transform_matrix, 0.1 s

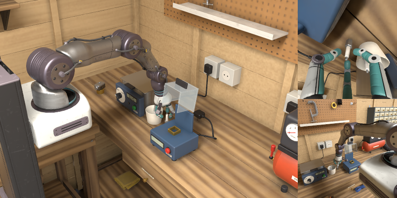R 569 81 67, 26 4 -96, -14 99 0, 30, tips 0 -22 123, 19 11 123, -19 11 123. Camera -270 -896 899, 52 69 -51, 79 -61 -1
matrix: -0.955 -0.141 0.262 0.569 -0.135 0.990 0.040 0.081 -0.265 0.003 -0.964 0.067; gripper: 0.030; thumb: 0.000 -0.022 0.123; index: 0.019 0.011 0.123; middle: -0.019 0.011 0.123

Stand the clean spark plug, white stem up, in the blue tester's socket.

matrix: -0.954 -0.140 0.264 0.571 -0.135 0.990 0.038 0.082 -0.267 0.001 -0.964 0.054
